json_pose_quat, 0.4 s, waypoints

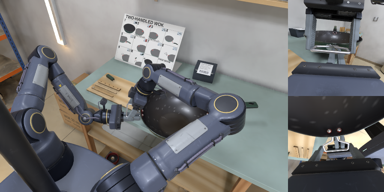R 411 18 100, -22 38 -90, -86 -50 0, 84. L 415 -14 65, 52 -85 -2, -86 -52 0, 7. Base. Camera -97 -351 746, 64 38 -67, 51 -86 0
{"right": {"position": [0.411, 0.018, 0.100], "rotation": [0.112, -0.845, 0.485, 0.194], "gripper": 0.084}, "left": {"position": [0.415, -0.014, 0.065], "rotation": [0.343, 0.623, -0.351, 0.609], "gripper": 0.007}, "base": [0.000, 0.000, 0.000]}

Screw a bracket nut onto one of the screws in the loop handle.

{"right": {"gripper": 0.078}, "left": {"position": [0.416, -0.017, 0.066], "rotation": [0.408, 0.638, -0.320, 0.570], "gripper": 0.005}}
